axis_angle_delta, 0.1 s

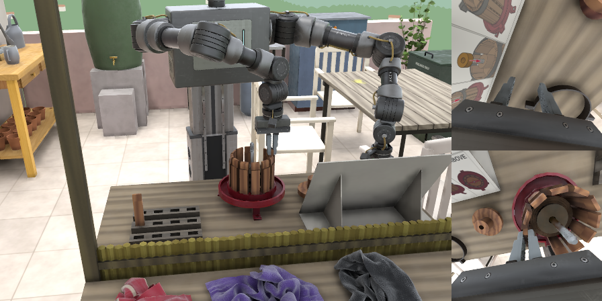R 371 112 194, -1 0 -100, -11 -99 0, 8. L 455 480 50, 0 0 -100, -99 -12 0, 48. Base. Camera 1662 -349 802, -89 21 -41, 23 97 -2

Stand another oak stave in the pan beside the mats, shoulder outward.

right position: 0.0 0.0 -1.5; gripper: 0.0
left position: 0.0 0.0 0.0
base: 0.0 0.0 0.0
